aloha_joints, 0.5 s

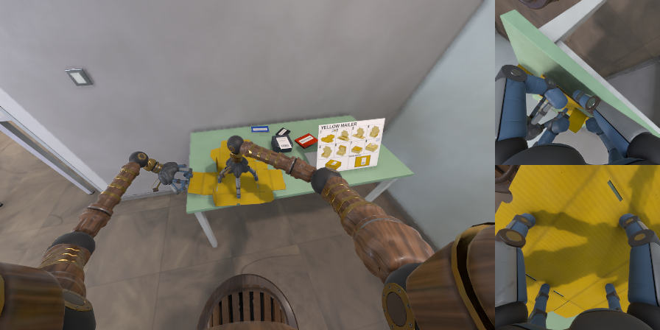R joints 18 57 -81 80 56 -92 58, 697 16 18, 0 0 -100, 100 1 0, 195, tips 0 -110 179, 110 0 179, 0 110 179, -110 0 179. L joints 62 49 -78 76 90 -83 -83, 692 298 22, 0 -68 -73, 0 73 -68, 15, tips 0 1 179, 34 0 132, 0 -34 132, -34 0 132. Torso joints 374. Base. Camera 111 -3 816, 66 -4 -75, -6 -100 0
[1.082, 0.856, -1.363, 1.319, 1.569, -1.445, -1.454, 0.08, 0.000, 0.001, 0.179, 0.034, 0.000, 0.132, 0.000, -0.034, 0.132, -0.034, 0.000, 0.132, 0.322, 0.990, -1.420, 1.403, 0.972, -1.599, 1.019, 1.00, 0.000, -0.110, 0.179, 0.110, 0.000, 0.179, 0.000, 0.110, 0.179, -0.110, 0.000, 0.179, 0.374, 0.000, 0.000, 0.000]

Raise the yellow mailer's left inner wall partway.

[1.176, 0.826, -1.376, 1.614, 1.471, -1.366, -1.069, 0.07, 0.000, 0.001, 0.179, 0.034, 0.000, 0.132, 0.000, -0.034, 0.132, -0.034, 0.000, 0.132, 0.318, 0.974, -1.435, 1.383, 0.958, -1.574, 1.013, 0.95, 0.000, -0.107, 0.181, 0.108, 0.001, 0.179, 0.002, 0.107, 0.180, -0.107, 0.000, 0.180, 0.373, 0.000, 0.000, 0.000]
